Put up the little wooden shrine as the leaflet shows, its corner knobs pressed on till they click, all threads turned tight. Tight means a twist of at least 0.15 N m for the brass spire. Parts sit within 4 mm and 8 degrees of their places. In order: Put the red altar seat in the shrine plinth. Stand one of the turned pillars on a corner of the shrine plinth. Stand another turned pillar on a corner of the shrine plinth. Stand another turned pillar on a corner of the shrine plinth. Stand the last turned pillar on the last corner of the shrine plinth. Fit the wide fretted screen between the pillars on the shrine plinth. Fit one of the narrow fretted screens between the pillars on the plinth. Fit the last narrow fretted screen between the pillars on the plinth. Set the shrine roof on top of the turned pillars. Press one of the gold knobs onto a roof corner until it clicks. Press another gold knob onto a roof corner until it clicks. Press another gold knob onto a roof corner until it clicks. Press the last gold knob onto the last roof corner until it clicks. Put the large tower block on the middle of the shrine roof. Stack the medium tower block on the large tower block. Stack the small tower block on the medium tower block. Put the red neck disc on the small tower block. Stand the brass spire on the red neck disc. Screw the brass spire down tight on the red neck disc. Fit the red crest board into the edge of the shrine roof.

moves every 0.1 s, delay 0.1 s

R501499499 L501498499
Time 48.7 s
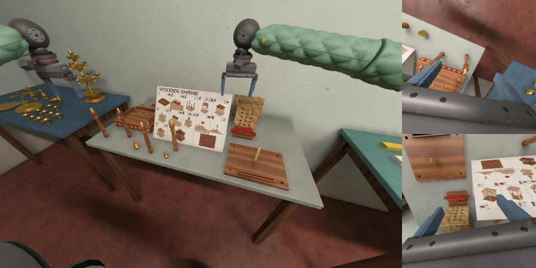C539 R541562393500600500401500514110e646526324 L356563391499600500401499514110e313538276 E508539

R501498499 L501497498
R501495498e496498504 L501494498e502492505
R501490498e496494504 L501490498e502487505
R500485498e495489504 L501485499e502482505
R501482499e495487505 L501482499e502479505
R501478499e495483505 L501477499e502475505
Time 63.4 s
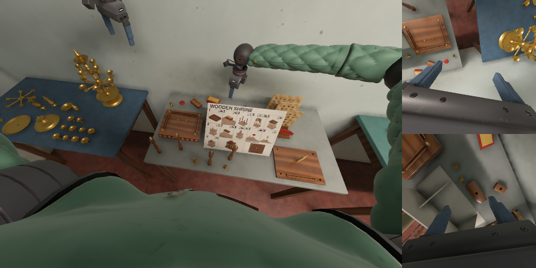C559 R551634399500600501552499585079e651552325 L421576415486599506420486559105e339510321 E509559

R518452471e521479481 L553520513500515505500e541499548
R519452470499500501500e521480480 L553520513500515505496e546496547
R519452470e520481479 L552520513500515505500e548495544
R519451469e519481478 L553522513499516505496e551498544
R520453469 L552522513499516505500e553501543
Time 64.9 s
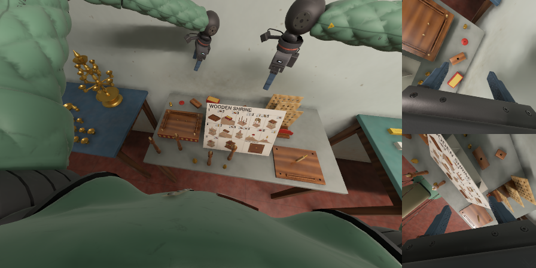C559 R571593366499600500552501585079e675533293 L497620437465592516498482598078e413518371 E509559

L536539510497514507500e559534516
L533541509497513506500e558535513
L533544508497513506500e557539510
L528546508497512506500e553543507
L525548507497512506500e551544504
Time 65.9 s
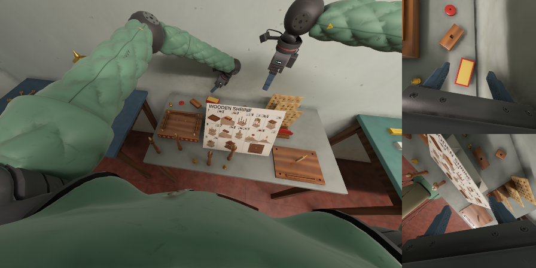C559 R571593366499600500552501585079e674533294 L524672445453586522540499592078e454559377 E509559

L500542500
L499531499
L498518499501501500500e516523494
L497506499e512514496
L499502498e511511496
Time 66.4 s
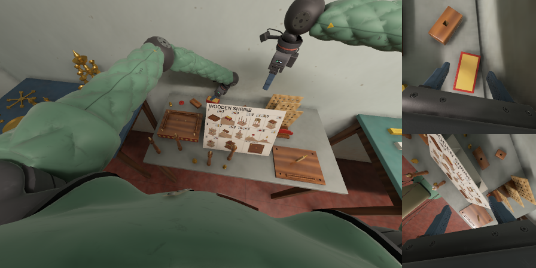C559 R571593365499600500552500585079e674533294 L524687445453585523543500590078e459570375 E509559

L499499499
hold
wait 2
R497499499 L499497498
R496499499 L498496498
hold
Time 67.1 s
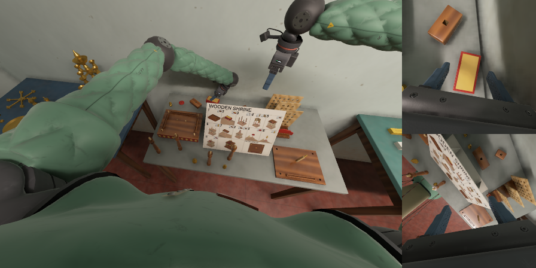C559 R570593366499600500552501585079e674533294 L524687445453585523543500590078e459569375 E509559

hold
hold
L499505499
L499512500
L499521500
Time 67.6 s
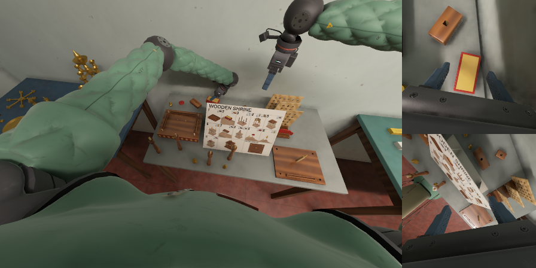C559 R570593366499600500552500585079e674533294 L524687445453585523543500590078e459570375 E509559

L499524500e513540489
L499521499e511538489
L497514499
hold
L499500498
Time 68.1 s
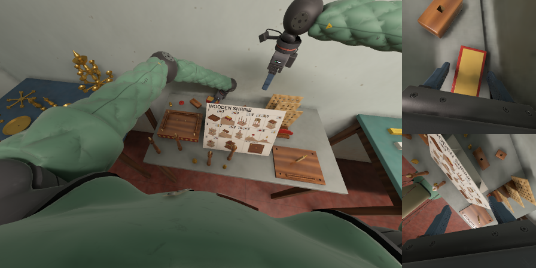C559 R570593366499600500552501585079e674533294 L524699446453585523543500590078e461581372 E509559

L499498499500500500460
L499499499500500500460
L499499499500500500460
L499499499500500500460
L499499499500500500490
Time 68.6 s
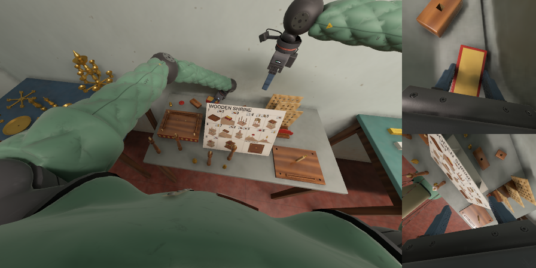C559 R570593366499600500552500585079e674533295 L524699446453585523543500590054e461582372 E509559

L499499499500500500490
L498499499500500500490
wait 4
L499492499
L499483498
L497469497
L494459494500499499500e490477506
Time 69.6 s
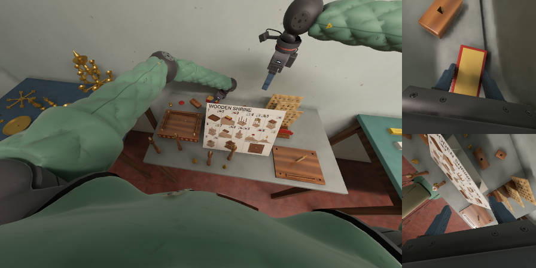C559 R570593366499600500552501585079e674533294 L524695445453585523543500590054e458577373 E509559

L484456485500497499500
L475460476499496500500
L467468469499495500500
L463473465499494500500e463479503
L460479463499494500500
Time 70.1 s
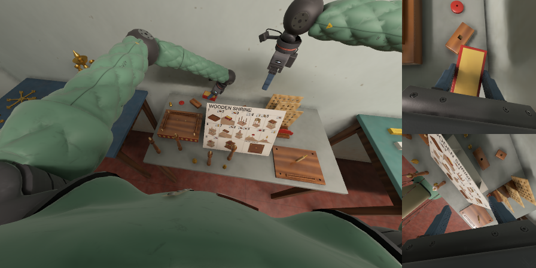C559 R570593366499600500552500585079e674533294 L513676435452586520538500592054e438560377 E509559

L460482462500494500500
L459486461500494500500
L459489460499494501500e465494496
L459492460499494501500e467493495
L458495460499494501500
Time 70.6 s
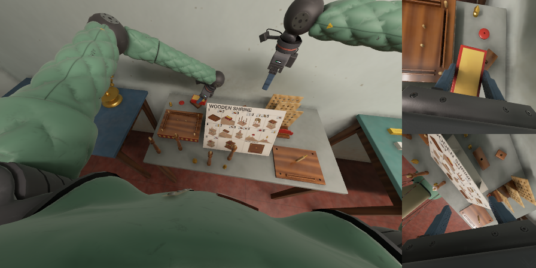C559 R571593366499600500552501585079e675533294 L495669417451586516530500595054e419553376 E509559

L457499460500494500500
L458503461500494500500
L460510462499495501500e470508491
L464517466499495501500e479509493
L474524475500496501500
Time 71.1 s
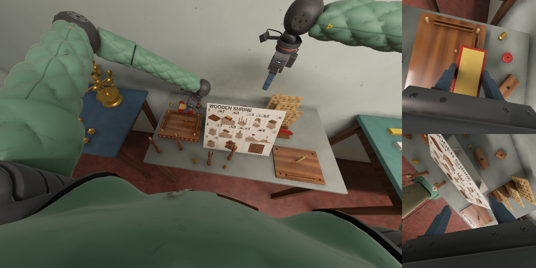C559 R571593366499600500552500585079e675533294 L472671396449585510519500598054e396552370 E509559

L484527484500497500500e493527496
L493524492e496533496
L497515497e496527496
L499506499e502515499
Le503509500
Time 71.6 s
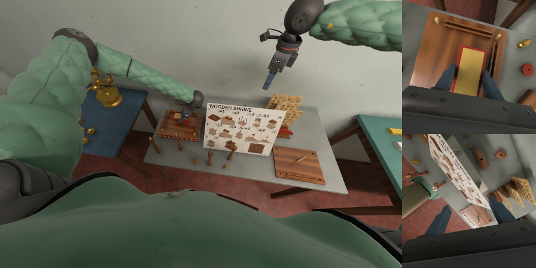C559 R571593366499600500552501585079e675533294 L466683390449585508516501599054e392563368 E509559

hold
hold
hold
hold
L499499500
L500499500
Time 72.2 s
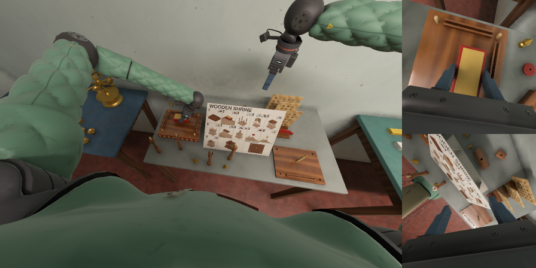C559 R571593366499600500552500585079e675533294 L466683390449585508516500599054e392563368 E509559

hold
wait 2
L499499499
L499500499
L499502500
L499503500
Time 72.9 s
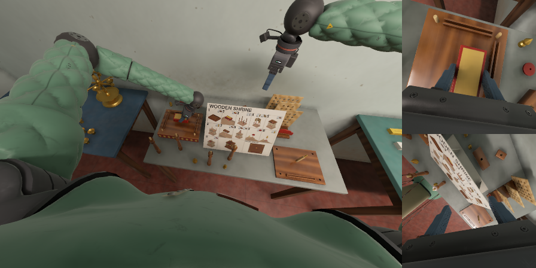C559 R571593366499600500552500585079e675533294 L466684390449585508516500599054e392564368 E509559

L499503499
L499503499
L499503499
L499503499
L500504499
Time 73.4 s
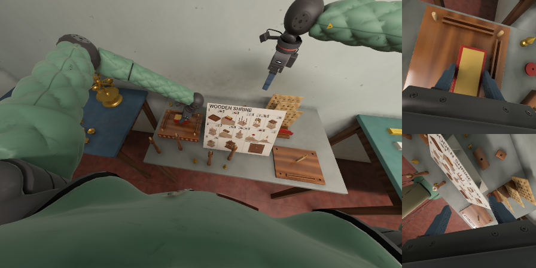C559 R571593366499600500552501585079e675533294 L466686390448585508516500599054e393565368 E509559

L500504499
L500502499
L500500499500500500500
hold
hold
L499498499
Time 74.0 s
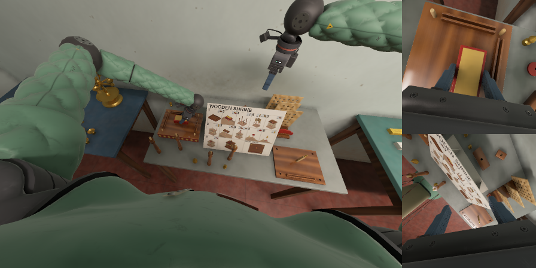C559 R571593366499600500552501585079e675533294 L466688390448585508516500599054e393566368 E509559

hold
hold
hold
L499499499500500500514
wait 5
L500492499
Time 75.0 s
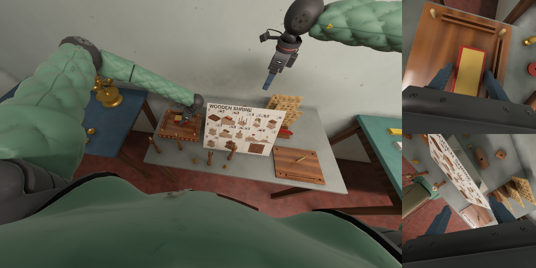C559 R571593366499600500552501585079e675533294 L466688390448585508516501599068e393566368 E509559

L500483499
L500469497499501498500
L499459492498503496500e485480496
L499454482497505493500e476475492
L499455473496506491495e470478488
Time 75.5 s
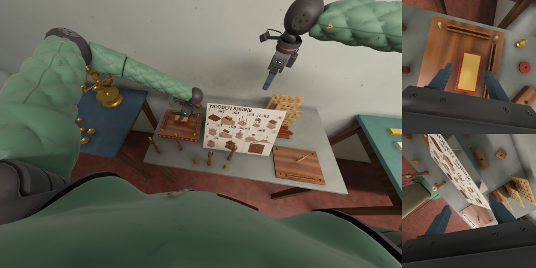C559 R571593366499600500552501585079e675533294 L467672387453588508520502598068e385557365 E509559

L499458465495507489500e468481485
L499462460494508488489
L499466457494509488500
L500469456495509487495
L500472452495509486500e465495477
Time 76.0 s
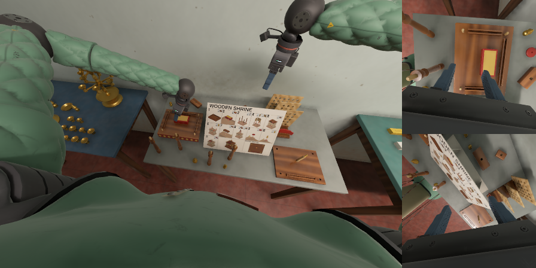C559 R571593366499600500552501585079e675533294 L467652367474597505535505593051e365548355 E509559

Re497499505 L500476451495509487500e468495476
L500482452496510487500e471500477
L500490453497509487500e472505477
L500501464498507490500
L500512478498505494500
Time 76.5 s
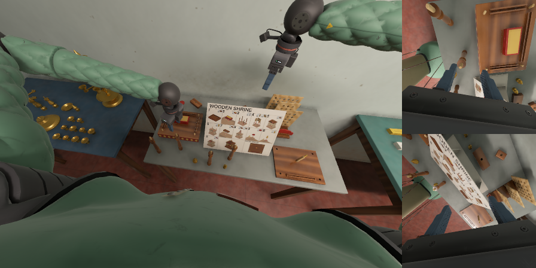C559 R571593366499600500552500585079e675533295 L467645345496600501550501587051e352548345 E509559

L500516490
L500514496499501499500
L501507499500500499500
hold
hold
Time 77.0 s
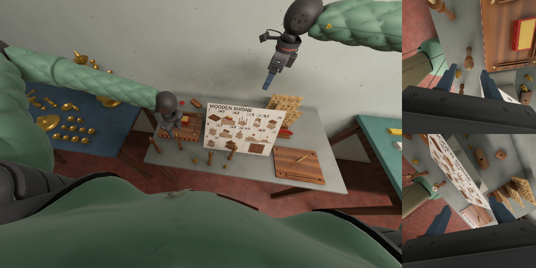C559 R571593366500600500552501585079e675533295 L467652341500600500553500585051e349553342 E509559

L499498498
L500499499
L500505499
L500512499
L500523499
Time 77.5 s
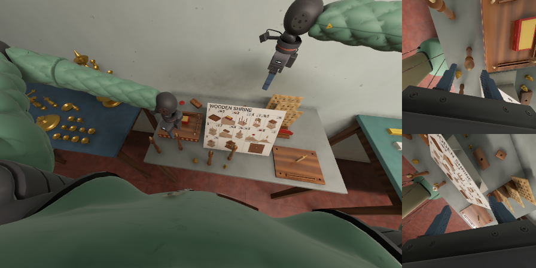C559 R571593367500600500552500585079e675533295 L467654342500600500553500585051e349554343 E509559

L501532499
L500534498e510516508
L500531498
L500521499
L500513499
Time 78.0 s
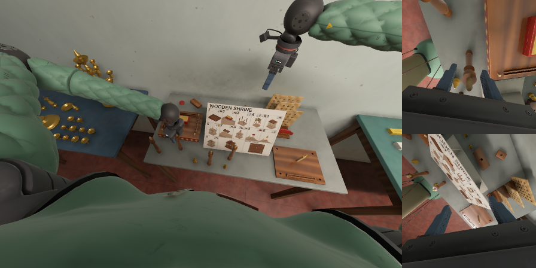C559 R571593366500600500552500585079e675533295 L467670341500600500553500585051e353562345 E509559

L500505499
hold
hold
L500498499500500500460
L500498499500500500460
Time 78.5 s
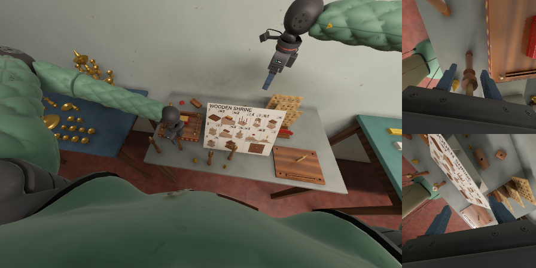C559 R571593366500600500552500585079e675533295 L467671341500600500553500585048e353563345 E509559

L500499499500500500460
L500499499500500500474
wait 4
L500499498
hold
hold
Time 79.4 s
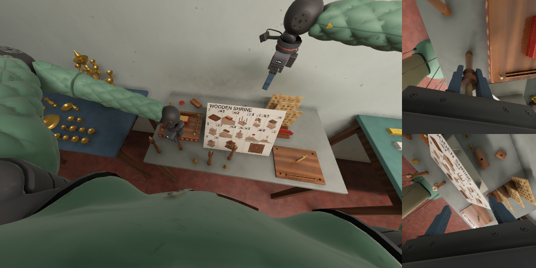C559 R571593366500600500552500585079e675533295 L468671341500600500553500585025e353563345 E509559

hold
L500493499
L499484500
L497471508
L493462517
L489461529e490474492
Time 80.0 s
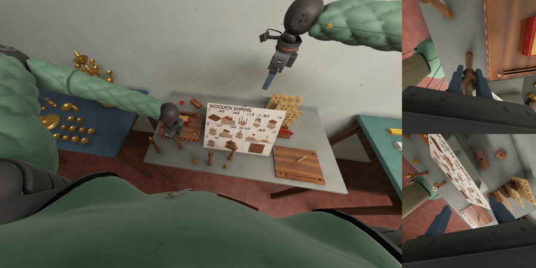C559 R571593366500600500552500585079e675533295 L467663343500600500553500585025e350557342 E509559

L486465538e491475492
L484471544e492478493
L483474546
L483479547
L483481548
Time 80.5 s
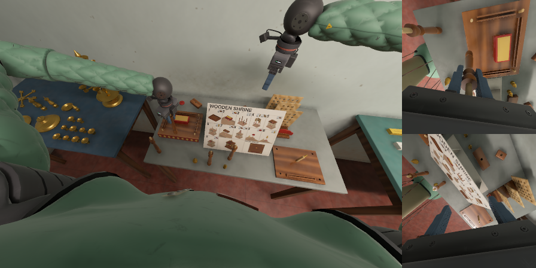C559 R571593367500600500552501585079e675533295 L459648365500600500553500585025e344547337 E509559

L482485549
L481487551e504492504
Re497503505 L481492550
L482496549
L483504547e513503513
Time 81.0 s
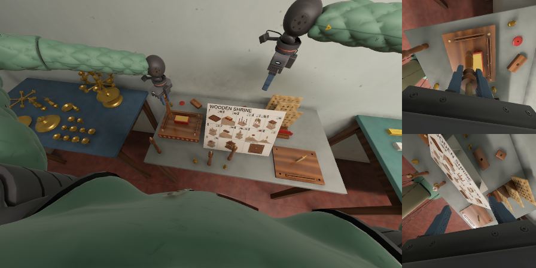C559 R571594366500600500552500585079e676533295 L450643389500600499553500585025e343544336 E509559

L484509546e515503515
L488519532e515509515
Re497503505 L493526518e513513513
L497522506
L499514501
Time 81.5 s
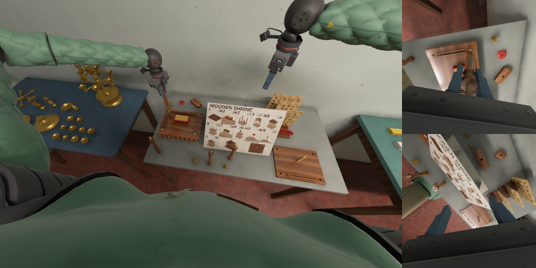C559 R571593366500600500552500585079e676533294 L443649409500600499553501585025e347546340 E509559

L501506498
L501501498
hold
hold
hold
hold
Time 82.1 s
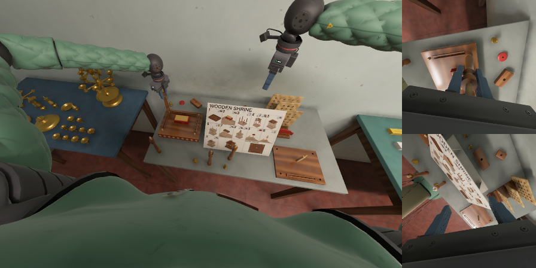C559 R571593366500600500552500585079e676533294 L443654409500600500553500585025e348548341 E509559

L501498499
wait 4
L500499499
L499501499
L499503499
L500504499
L501504499
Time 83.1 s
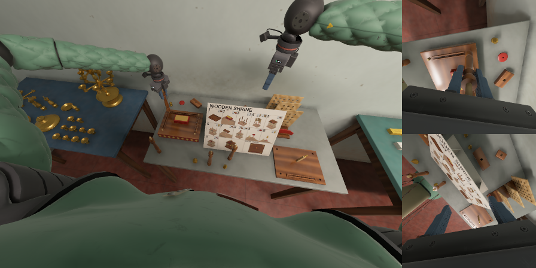C559 R571593366500600500552500585079e676533294 L443655409500600500553500585025e348549341 E509559

L501504499
L500504499
L500504499
L500504499501500500500
L501504499
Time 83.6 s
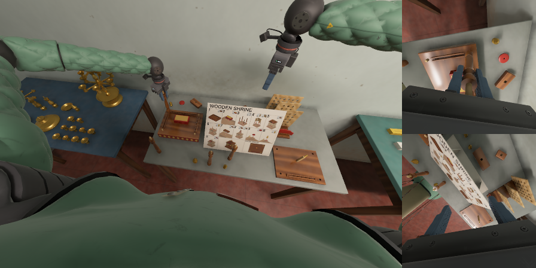C559 R571593366500600500552500585079e676533294 L443658410500600500553500585025e349550342 E509559

L501504499
L501502499
hold
hold
L500499498500500500515
hold
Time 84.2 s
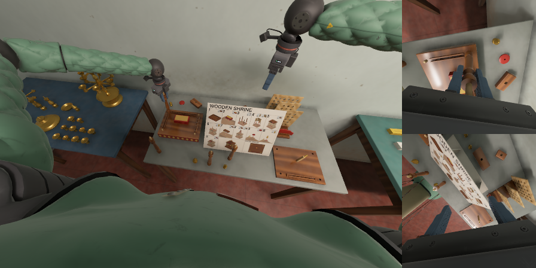C559 R571593366500600500552500585079e676533295 L443660410499600500553500585025e349551342 E509559

hold
hold
hold
hold
hold
hold
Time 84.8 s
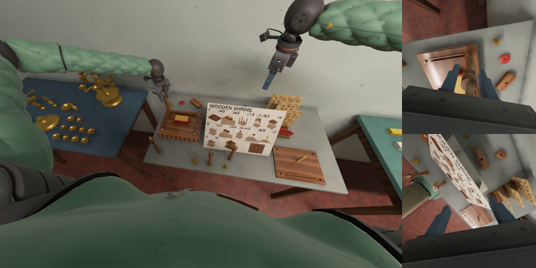C559 R571593366500600500552500585079e676533294 L443660409500600500553500585040e349551342 E509559

hold
hold
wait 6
R495500494 L501491499
R489503489500501500500 L501482499e504493504
R479507480500502500500 L500467499e501488501
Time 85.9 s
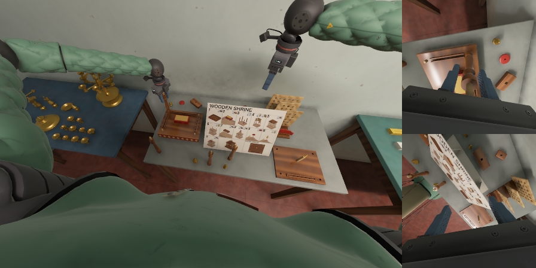C559 R570593366500600500552500585079e675533295 L443659409500600500553500585040e349551342 E509559

R471511472500503500497 L499455499e498484498
R464514466500505500497 L498446497e494482494
R462515465500506500496 L494446494e493483492
R462517465500506500500 L487448490e489485487
R461518465500506500492 L479449486e483486480
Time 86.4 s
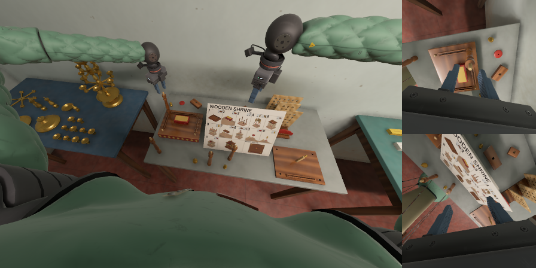C559 R553600350500600500559500581072e669535305 L441635408500600500553500585040e342540334 E509559

R462519466500507500500 L472454481e477490473
R463521466500507500492 L468458478e475493469
R464524466500507501500 L465461476e476494467
R465526466500507501495 L464463475
R468528469500507500500 L464466475500500500500
